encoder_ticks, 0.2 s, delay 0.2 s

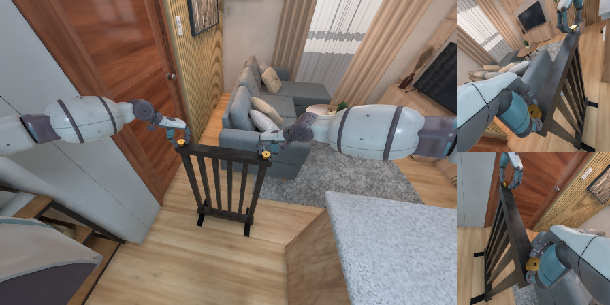R joints 115 31 -115 97 80 -31 14, 732 31 911, 1 0 -100, 54 84 0, 31, tips 21 32 153, 31 83 154, 5 83 154. L joints 77 78 -70 99 94 -42 -19, 668 474 910, -1 -1 -100, -84 55 0, 31, tips 21 -31 153, 30 -83 154, 5 -82 155. Torso joints 491. Base. Head 20 46. Camera 184 28 1458, 65 24 -72, 34 -94 0
3353,2400,745,3147,2963,1701,2208,31,21,32,153,31,83,154,5,83,154,2927,2938,1249,3171,3113,1570,1829,31,21,-31,153,30,-83,154,5,-82,155,491,0,0,2048,2276,2571

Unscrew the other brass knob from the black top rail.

3270,2397,866,3046,3285,1576,1635,16,26,69,139,30,59,146,6,73,150,2913,2954,1246,3263,2760,1561,2378,16,26,-69,140,29,-59,146,6,-68,149,490,0,0,2048,2276,2572
